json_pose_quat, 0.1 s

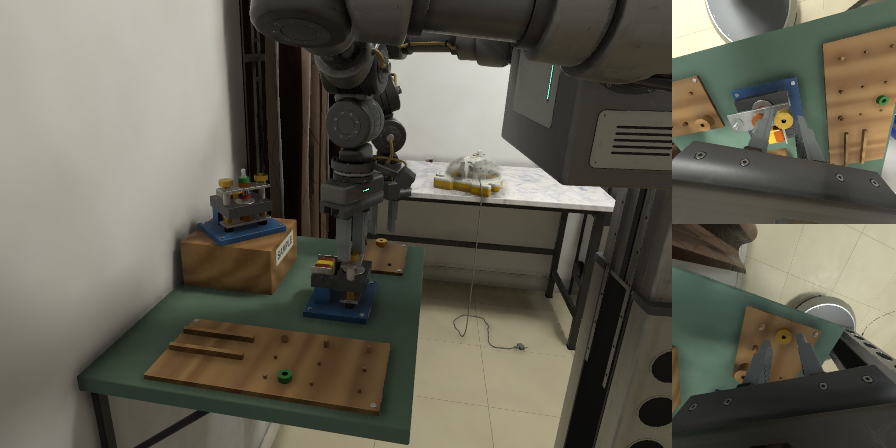R 356 -212 55, 0 0 -100, -89 -45 0, 34. L 407 74 120, 0 0 -100, 52 85 0, 30. Base. Camera 365 804 435, 9 -93 -35, -99 -10 2
{"right": {"position": [0.356, -0.212, 0.055], "rotation": [0.001, 0.851, -0.525, 0.000], "gripper": 0.034}, "left": {"position": [0.407, 0.074, 0.120], "rotation": [0.001, 0.272, 0.962, 0.000], "gripper": 0.030}, "base": [0.000, 0.000, 0.000]}

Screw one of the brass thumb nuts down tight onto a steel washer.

{"right": {"position": [0.356, -0.211, 0.055]}, "left": {"position": [0.407, 0.074, 0.119], "rotation": [0.001, 0.269, 0.963, 0.000], "gripper": 0.014}}
